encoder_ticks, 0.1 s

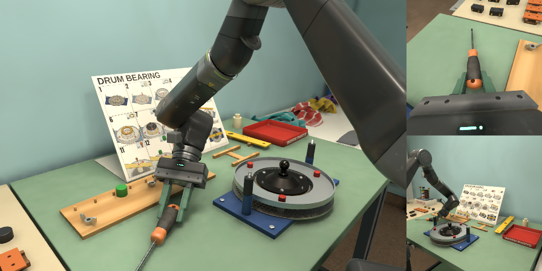R joints 28 56 75 41 78 44, 517 -134 867, 0 72 -69, 100 -1 -1, 33. Torso joints 464. Base. Camera 320 348 1239, 24 -91 -34, -96 -27 2
2363,2682,2902,2512,2940,2545,33,464,0,0,2048

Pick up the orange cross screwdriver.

2361,2678,2905,2511,2936,2546,0,464,0,0,2048
